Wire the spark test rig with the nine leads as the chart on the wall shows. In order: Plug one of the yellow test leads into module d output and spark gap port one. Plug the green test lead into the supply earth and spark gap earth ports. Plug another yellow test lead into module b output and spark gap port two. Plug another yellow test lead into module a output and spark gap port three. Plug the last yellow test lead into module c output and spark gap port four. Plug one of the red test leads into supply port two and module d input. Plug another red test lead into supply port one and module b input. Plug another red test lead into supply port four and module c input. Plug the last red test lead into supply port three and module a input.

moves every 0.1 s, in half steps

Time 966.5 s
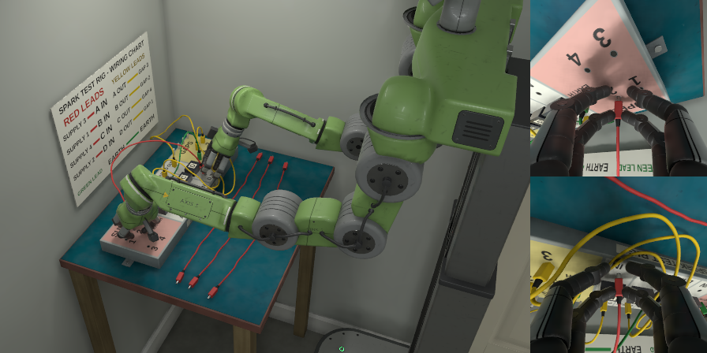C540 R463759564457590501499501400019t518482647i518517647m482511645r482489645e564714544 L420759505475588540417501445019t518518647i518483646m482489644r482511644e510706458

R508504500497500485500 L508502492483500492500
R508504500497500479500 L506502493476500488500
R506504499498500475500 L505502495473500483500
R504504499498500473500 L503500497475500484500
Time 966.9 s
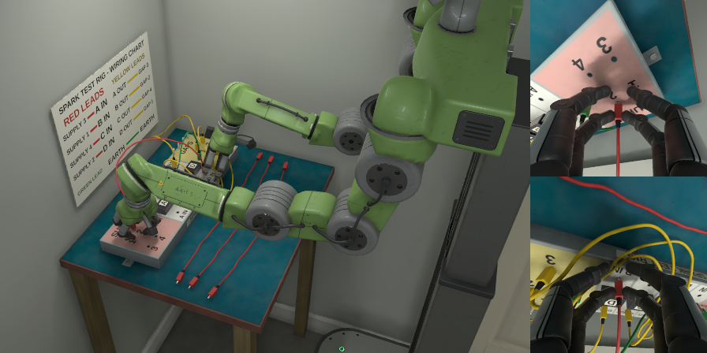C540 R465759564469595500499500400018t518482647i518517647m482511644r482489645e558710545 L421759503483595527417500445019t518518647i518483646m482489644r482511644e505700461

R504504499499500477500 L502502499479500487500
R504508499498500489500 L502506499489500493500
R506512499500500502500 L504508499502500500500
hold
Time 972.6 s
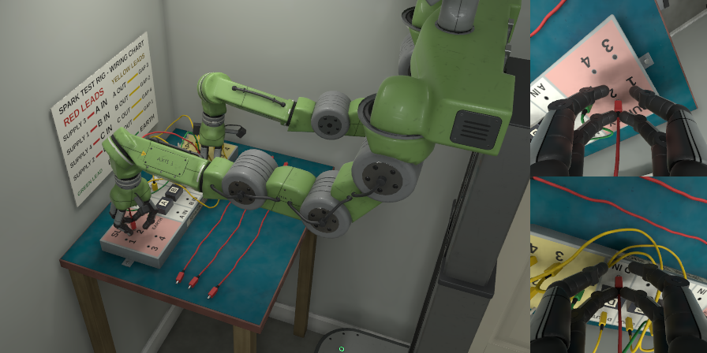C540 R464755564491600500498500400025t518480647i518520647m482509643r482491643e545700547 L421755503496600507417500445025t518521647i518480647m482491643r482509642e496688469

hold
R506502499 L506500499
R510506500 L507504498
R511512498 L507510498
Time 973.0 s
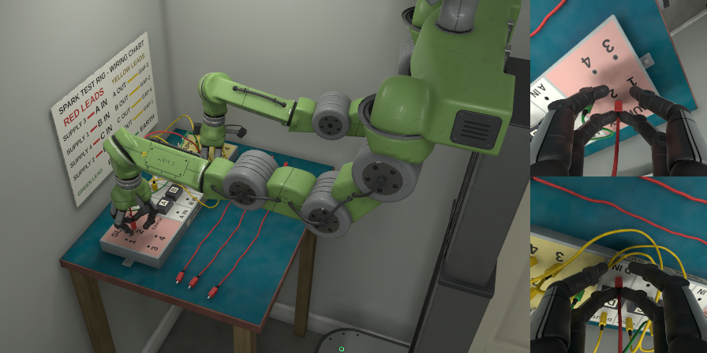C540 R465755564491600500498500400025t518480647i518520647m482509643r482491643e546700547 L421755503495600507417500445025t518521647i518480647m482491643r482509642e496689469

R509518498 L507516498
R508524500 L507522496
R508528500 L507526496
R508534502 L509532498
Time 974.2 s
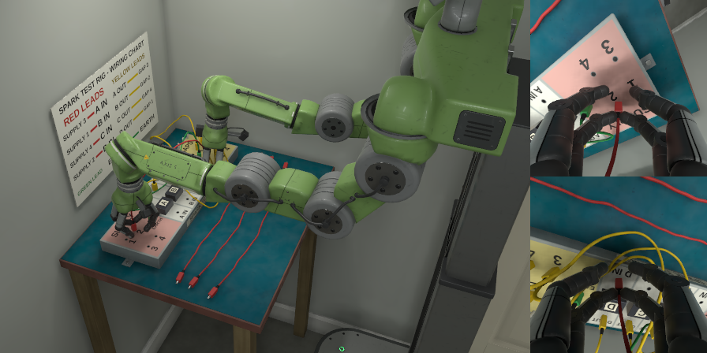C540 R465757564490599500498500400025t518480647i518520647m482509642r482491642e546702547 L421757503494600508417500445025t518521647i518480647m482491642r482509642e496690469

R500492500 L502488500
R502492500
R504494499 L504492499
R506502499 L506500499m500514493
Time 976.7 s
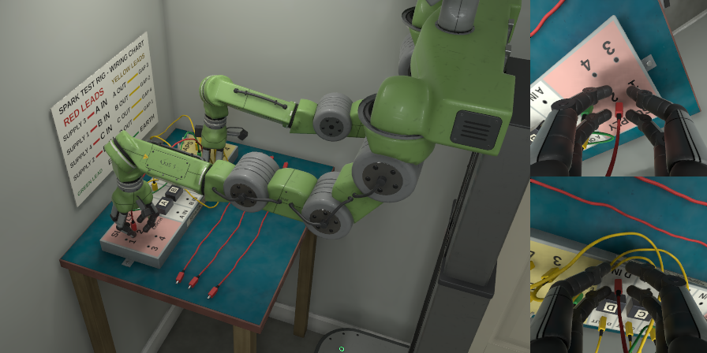C540 R465757564491600500498500400017t518483646i518517646m482519647r482482647e546701547 L422757503495600507417500445017t518517646i518484646m482483646r482518647e496690469

R502484500m500499499r500501499 L502484499m500499500
R502478499m500498499r500502499 L504482499r500499499
R504472499 L507480498500502500500
R507458498500498498500r500501500 L507470498498504501500
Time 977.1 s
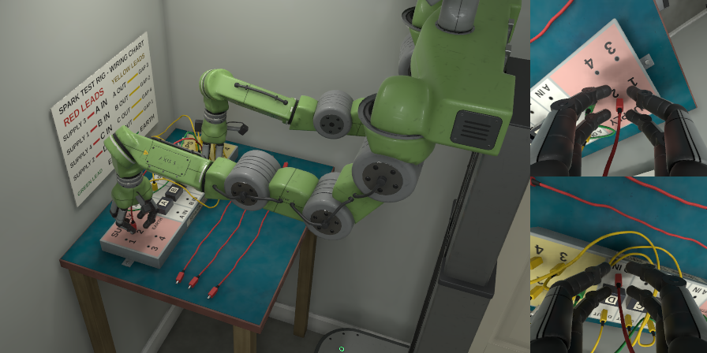C540 R466751564491600500499500400018t518483647i518517646m482518646r482482646e546699547 L422753503495600507416500445018t518517646i518483646m482482646r482518646e497688469

R509444498503496497500 L510460494494504501500
R514438503505492495500 L515456489490508500500e503492505
R522442509506486491500 L523460481484514498500e505504505
R531458516510480486500e493480502 L532474471478522499500e513506507
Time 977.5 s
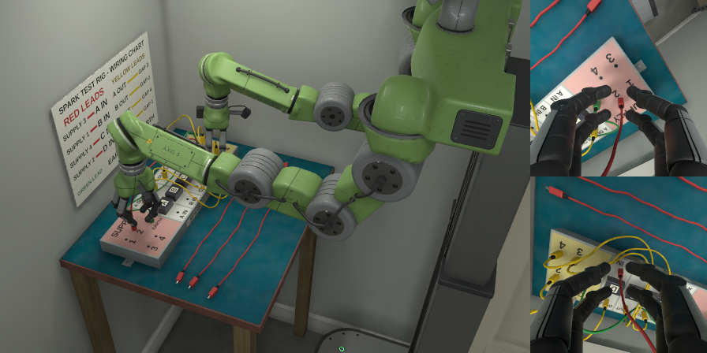C540 R469739565496600504506504400018t518483647i518517646m482518646r482483646e546693546 L426744500495600499412495452018t518517646i518483646m482482646r482518646e499688469

R536474521513476480500 L538488462471526499500
R541488524514470477500 L544498455466530498500
R545494527516468475500 L544502453462534497500
R549498528516466475500 L547506452462536497500
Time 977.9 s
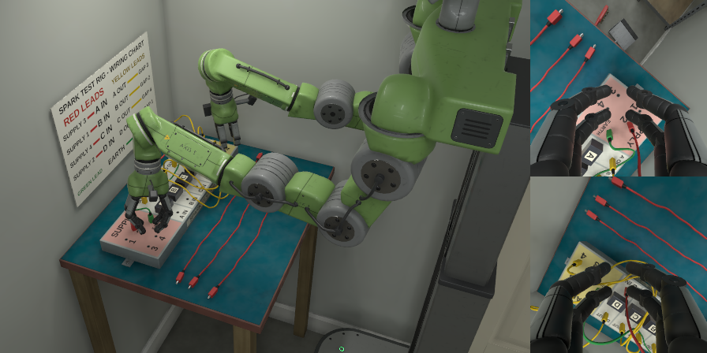C540 R478737571510598515529512405018t518483647i518517647m482518646r482483646e546691546 L434744490494597476404488476018t518517646i518483646m482482646r482518646e506691470

R549498528518466476500 L547508452462536497500
R547498528518466476500 L549508452462534497500
R547500526518466476500 L549508452462534497500
R550508524517466473500 L550512454464532497500
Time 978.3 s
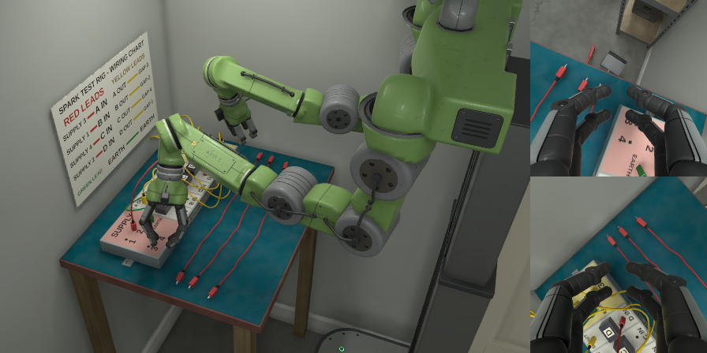C540 R488737578520593532555516418018t518483647i518517647m482518646r482483646e549694544 L444745480486587453401487505018t518517646i518483646m482482646r482518646e516699469

R553518521519466474500 L553516459466530498500
R557530518519464474500 L556522462470526497500
R563540513519464474500 L558526464474522498500
R566550510519464472500 L559530469478520499500
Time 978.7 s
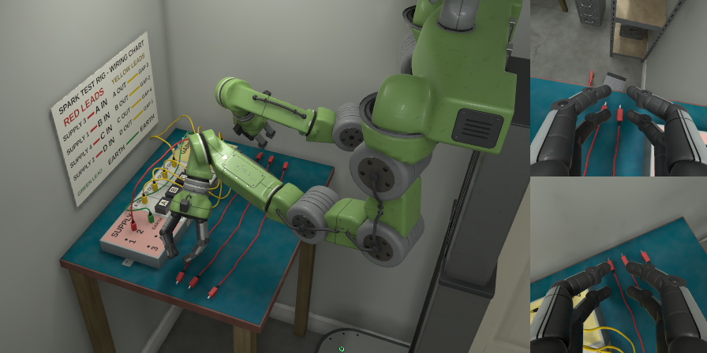C540 R500743583526582550577513438018t518483647i518517647m482518646r482483646e557705541 L455750472477577440404492526018t518517646i518483646m482482646r482518646e530708464

R566556508521462472500 L560532471480518499500
R564556507519464474500 L560534471480516499500
R562554507518466476500 L558536473480516497500
R552548504515472479500 L549534477484514498500
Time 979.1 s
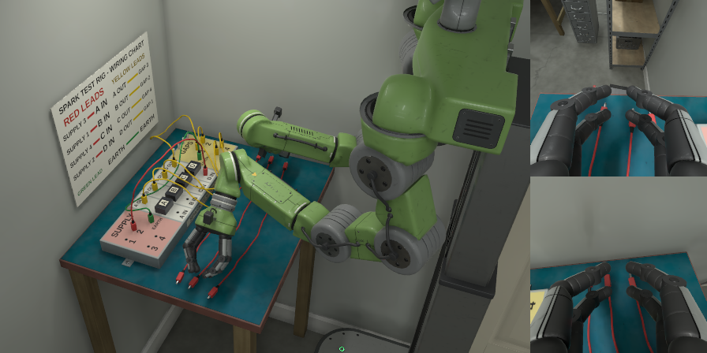C540 R513755585525569568592505461018t518483647i518517647m482518646r482483646e572720538 L468757466470568433408497539018t518517646i518483646m482482646r482518646e542714457

R541542500512478482500 L539528483488510499500
R527528498507486489500 L525520490492506500500
R515518497503492495500 L514514493494504499500
R507508498 L507508496
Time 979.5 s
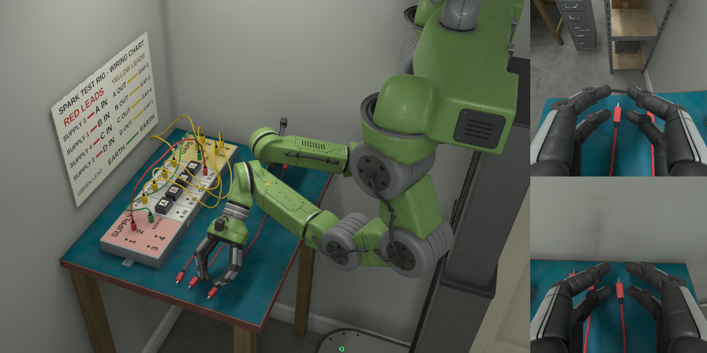C540 R518760585523564573595500470018t518483647i518517647m482518646r482483646e580724537 L472761464467565431410500543018t518517646i518483646m482482646r482518646e547717453

hold
hold
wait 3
L500500500
hold
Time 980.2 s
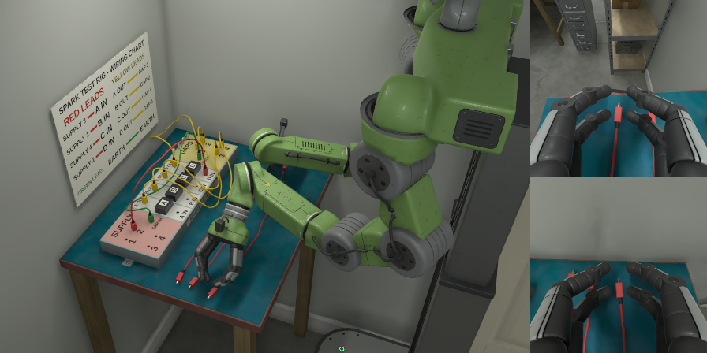C540 R518760585523564573595500470018t518483647i518517647m482518646r482483646e581724536 L472761464467565431410500543018t518517646i518483646m482482646r482518646e547717453

hold
L502500499
hold
R502502499500498500500 L502502499500502500500
R504514499500492500500 L502512500500508500500
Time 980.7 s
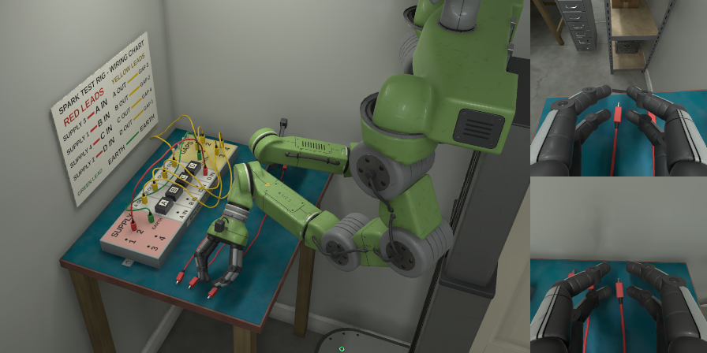C540 R518761585523564573595500470018t518483647i518517647m482518646r482483646e581724536 L472761464467565431410500543018t518517646i518483646m482482646r482518646e547717453

R506526499502486500500 L504522501500514502500
R506526499502488500500 L504524499500512502500
R504522499 L504520499
R500516500 L502516500
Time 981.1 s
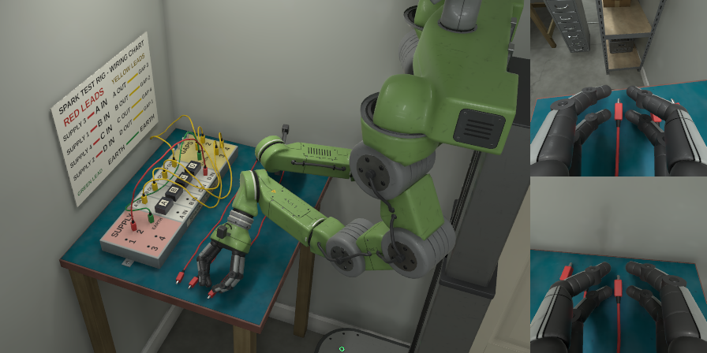C540 R519766585518564575597500477018t518483647i518517647m482518646r482483646e585726536 L472766464462564433413500549018t518517646i518483646m482482646r482518646e550719451

R500512500 L500512500
R500506498
L502502499
hold
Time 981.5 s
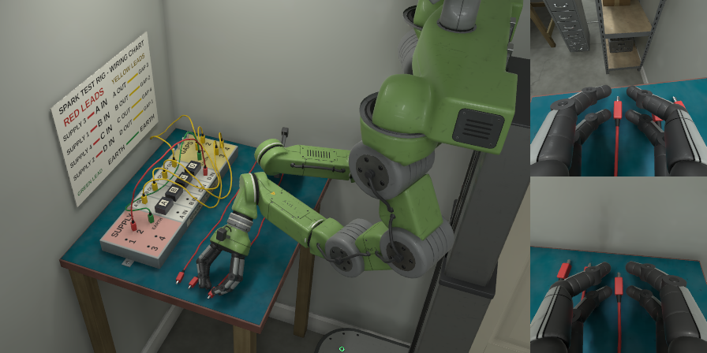C540 R519768585518564575597500477018t518483647i518517647m482518646r482483646e585726536 L472768464462564433413500549018t518517646i518483646m482482646r482518646e550719451

hold
L502498500
R500500500
L502498500
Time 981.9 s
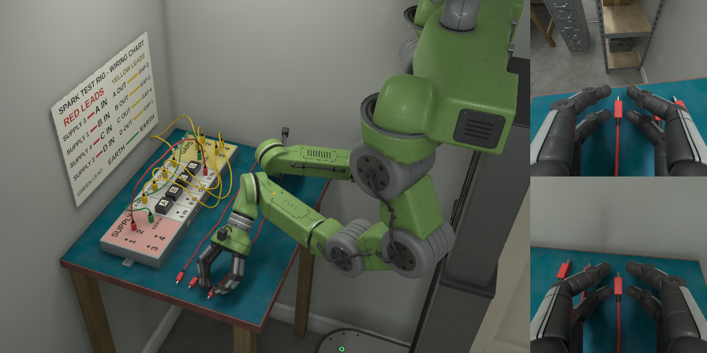C540 R519768585518564575597500477018t518483647i518517647m482518646r482483646e585726536 L472768465462564433413500550018t518517646i518483646m482482646r482518646e550719451

hold
hold
Lm500508501r500492501
Lm500515494r500485494
Lm500515494r500485494
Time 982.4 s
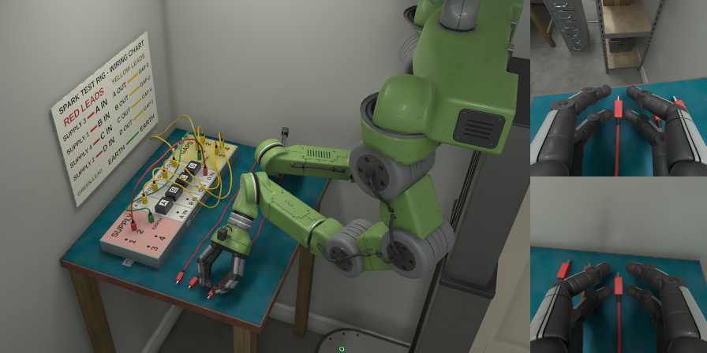C540 R519768585518564575597500477018t518483647i518517647m482518646r482483646e585726536 L472768465462564433413500550018t518517646i518483646m482487647r482513647e550719451

Lm500515493r500485493
Lm500515493r500485493
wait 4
Rm500486495r500515494
Rm500485494
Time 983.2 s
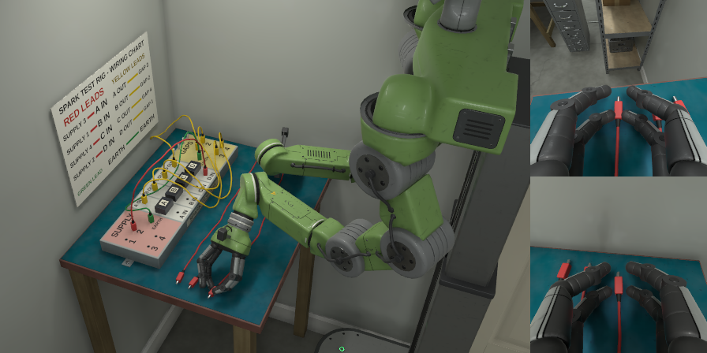C540 R518768585518564575597500477018t518483647i518517647m482516646r482485646e585726536 L472768465462564433413500549018t518517646i518483646m482489645r482511645e550719451

Rm500485494r500515494
Rm500485493r500515493
hold
Rr500514493
hold
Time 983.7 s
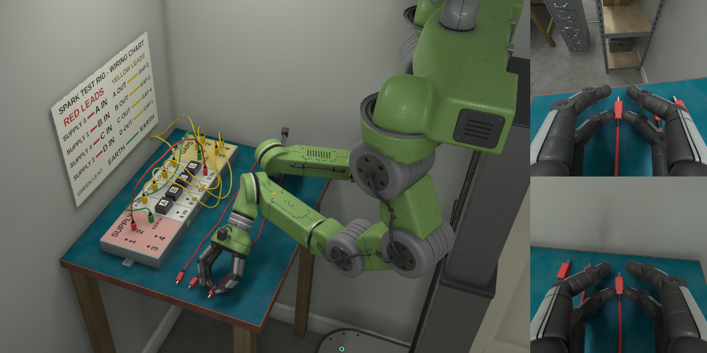C540 R519768585518564575597500477018t518483647i518517647m482512644r482489644e585726536 L472768465462564433413500549018t518517646i518483646m482489645r482511645e550719451

hold
hold
R500492500 L500492500
R498486501 L498486501
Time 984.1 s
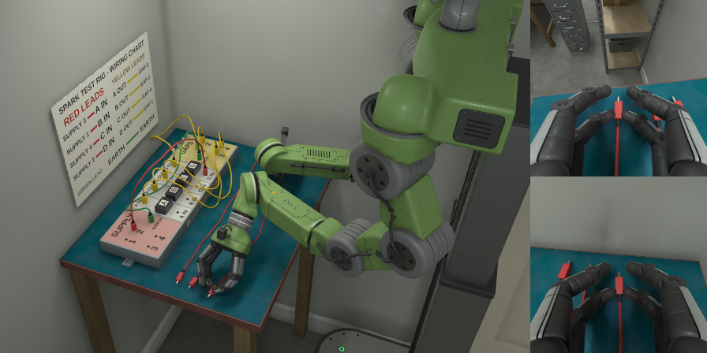C540 R518767585518564575597500477018t518483647i518517647m482512644r482489644e584726536 L472767465462564433413500550018t518517646i518483646m482489645r482511645e550719451

R493476502495504503500 L493476504504496499500
R489470504492508506500 L486470507511492498500
R482464506485514513500 L476462513519488498500
R477460509479518518500 L469460519527482498500
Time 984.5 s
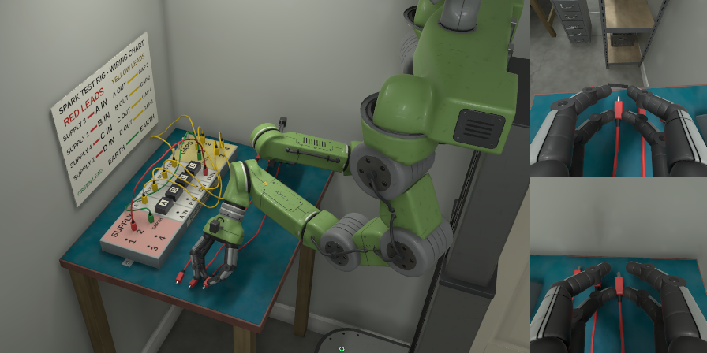C540 R515761586518571568595504470018t518483647i518517647m482512644r482489644e581724537 L468760467467571438410496543018t518517646i518483646m482489645r482511645e547717453

R472458512472522522500 L463458524536476496500
R471460511469526526500 L461460526540472495500
R469462511467530527500 L459462525542470496500
R471462510467530527500 L461464526544470496500
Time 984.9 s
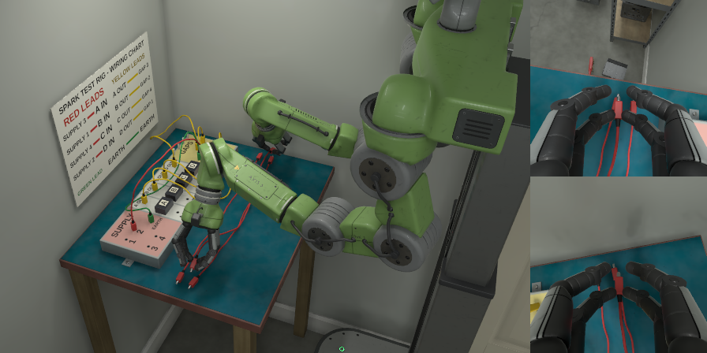C540 R508753588515588546586511450018t518483647i518517647m482512644r482489644e572718540 L460753473480587456403489521018t518517646i518483646m482489645r482511645e537710458

R471462510467528527500 L461462528544470496500
R471464508467528527500 L462462528544472496500
R471466508467530527500 L462464528544472496500
R470466505466528529500 L463466526542472496500
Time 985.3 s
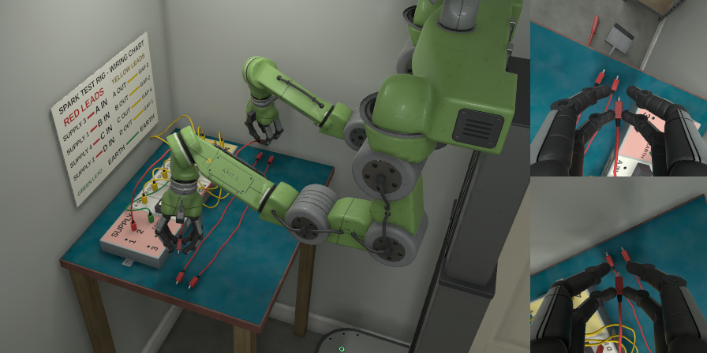C540 R501746589504598520571511430018t518483647i518517647m482512644r482489644e567709546 L451746480489598483401488496018t518517646i518483646m482489645r482511645e527702458

R467468498469528527500 L463470526540472497500
R465472490471526526500 L463474524539472499500
R460480470476524523500 L466480521533476500500
R454488450481524520500 L470488515529480501500
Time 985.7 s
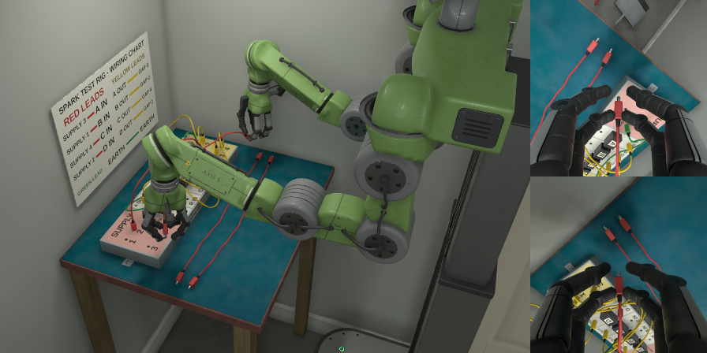C540 R492741584489599501554507416018t518483647i518517647m482512644r482489644e565704550 L443741486491599507403493475018t518517646i518483646m482489645r482511645e521697457

R449494430485522519500 L471496511522482501500
R446500417488520518500 L471502510518484502500
R445502411490520516500 L470502507516486502500
R443504410490520514500 L470504507516486504500
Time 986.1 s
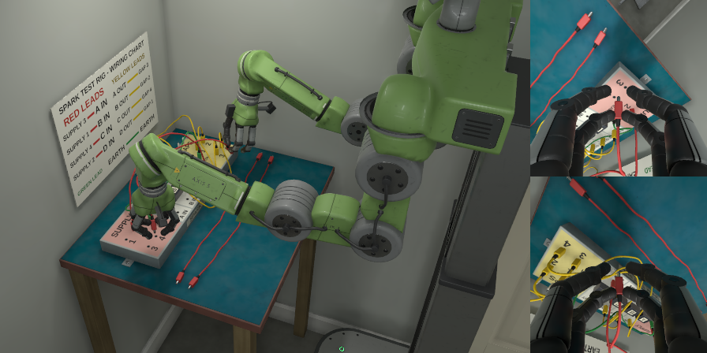C540 R480742566477597495540505408018t518483647i518517647m482512644r482489644e565705546 L436742488489598519407497463018t518517646i518483646m482489645r482511645e516697456

R441506410490520514500 L471504510518484504500
R440506414490522516500 L469506511518484504500
R439512418491526519500 L462512513515484506500
R436518423493530521500 L457518516515482506500
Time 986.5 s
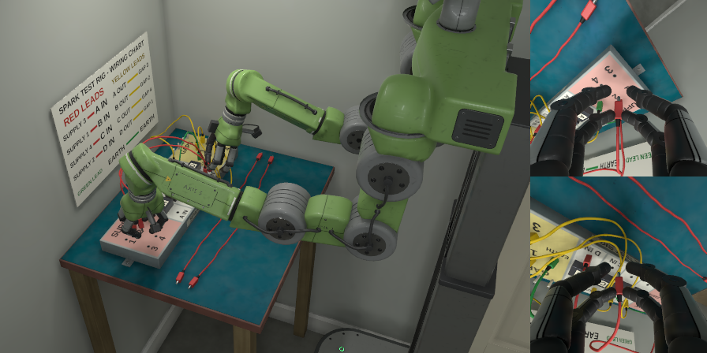C540 R467744548465594494522502402018t518483647i518517647m482512644r482489644e562707541 L428744491483595528412499452018t518517646i518483646m482489645r482511645e513698455

R439528436493530519500 L455528518515480506500
R444536450496530518500 L454534520513480507500
R456538467496526516500 L465536516511484507500
R472536479497518512500 L476534513507490506500
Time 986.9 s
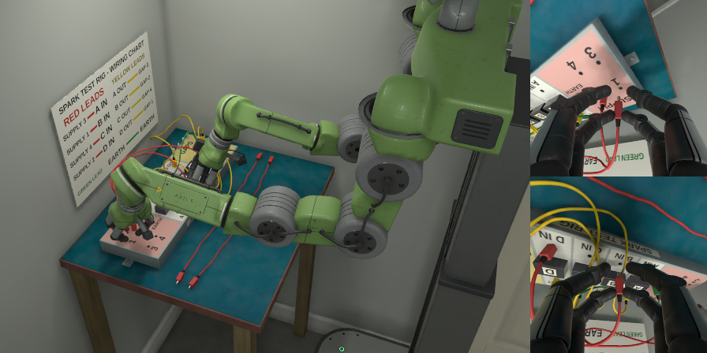C540 R456751538455589499502500400018t518483647i518517647m482512644r482489644e560711537 L419752494477591534419501441019t518517646i518483646m482489645r482511645e509701455

R487526493500510508500 L490526506503494505500
R498516500 L499516504
R501508502 L504508501
R504504501 L502502500
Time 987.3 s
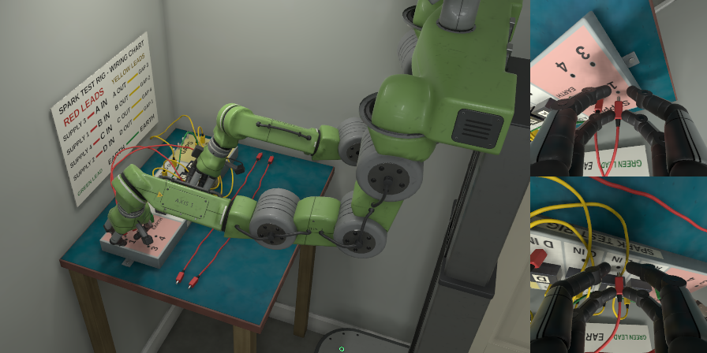C540 R454755537453588500499500400018t518483647i518517647m482512644r482489644e560713536 L418755495474591534420500440019t518517646i518483646m482489645r482511645e509703455

hold
hold
hold
hold
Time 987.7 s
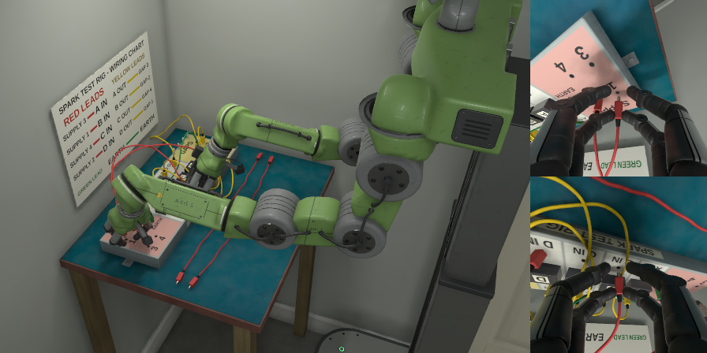C540 R454755537453588500499500400018t518483647i518517647m482512644r482489644e560713536 L417755495474591534420500440019t518517646i518483646m482489645r482511645e509703455

L504496501
hold
R502498500
hold
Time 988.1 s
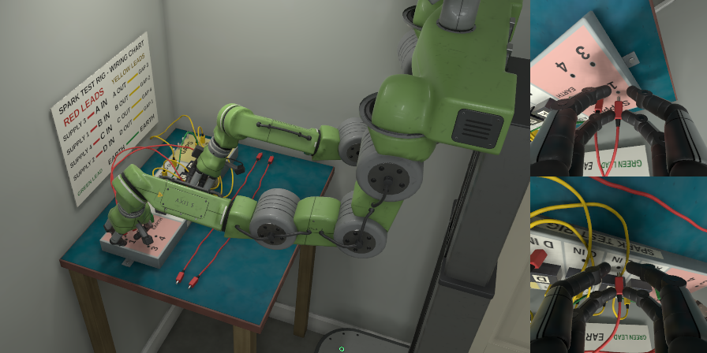C540 R454755537453588500499500400018t518483647i518517647m482512644r482489644e560713536 L418755495474591534420500440019t518517646i518483646m482489645r482511645e509703455

hold
hold
hold
R507498514498502500500
R513500524496502499500
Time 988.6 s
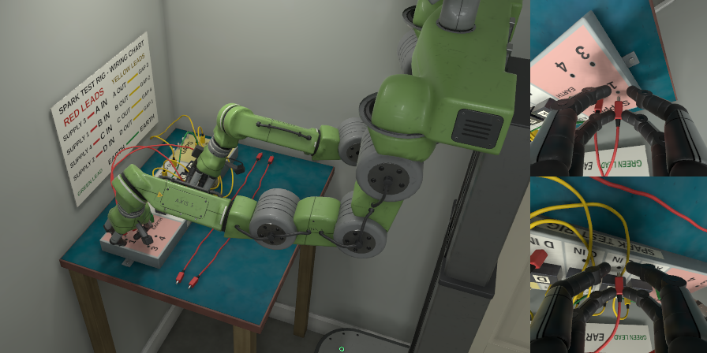C540 R455755538453588500499500400018t518483647i518517647m482512644r482489644e561713537 L417755495474591534420500440019t518517646i518483646m482489645r482511645e509703456

R510508519
R504516507 L504498501
R501512496 L504504499502500500500
R499504487 L505508497502500499500
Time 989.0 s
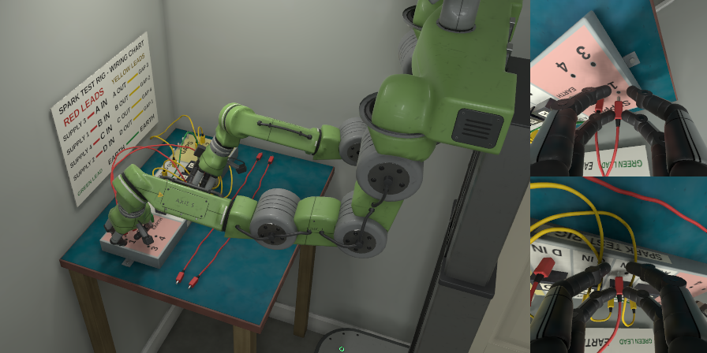C540 R455757540453588499498498400018t518483647i518517647m482512644r482489644e561714537 L418755495474590534420500440019t518517646i518483646m482489645r482511645e509703455

R495498485 L505508497
R495498485 L502506500
R496500491 L501506504
R495502497500500502500 L499504506
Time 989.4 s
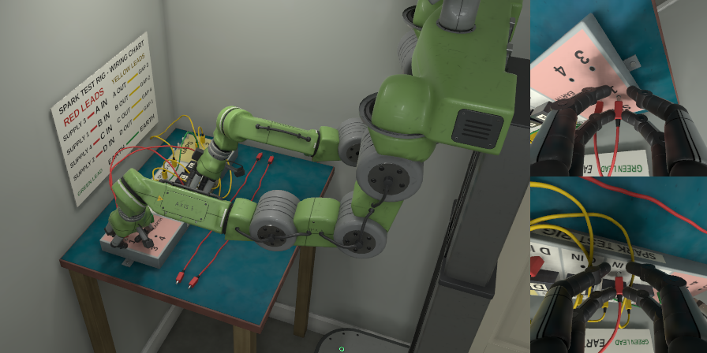C540 R454757537453588500498499400018t518483647i518517647m482512644r482489644e560713537 L418757495475590535420501440019t518517646i518483646m482489645r482511645e509703455

R496502501 L499502506
R498502500 L499502504
R502504500 L502504500
R504506499 L504506499
